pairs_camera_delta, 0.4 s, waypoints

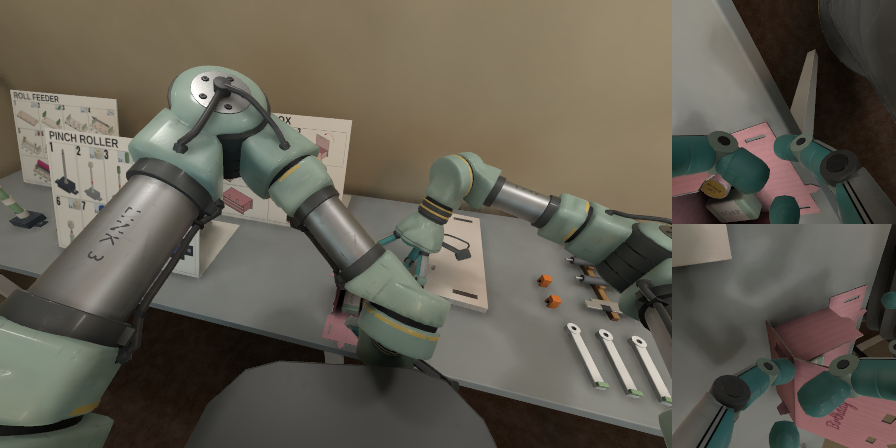R 120 114 553, -42 85 33, -66 -4 -75, 10, tips 0 0 147, 17 9 108, -17 10 108. L 79 231 465, 4 59 81, -17 80 -57, 9, tips 0 0 146, 17 -10 108, -16 -9 109. Base. Head 3 42. Camera 514, 0 -74 -67

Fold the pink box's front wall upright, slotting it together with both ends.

R: position x=+0 y=+0 z=+0 grip=+1 thumb thumb_x=+0 thumb_y=+0 thumb_z=+0 index index_x=+0 index_y=+0 index_z=+1 middle middle_x=+0 middle_y=+0 middle_z=+1 | L: position x=-5 y=+5 z=+15 rotation rx=-0.1 ry=+2.3 rz=+2.2 grip=+1 index index_x=+0 index_y=+0 index_z=+0 middle middle_x=+0 middle_y=+0 middle_z=+0 | base forward=+0 left=+0 turn_left=+0.0
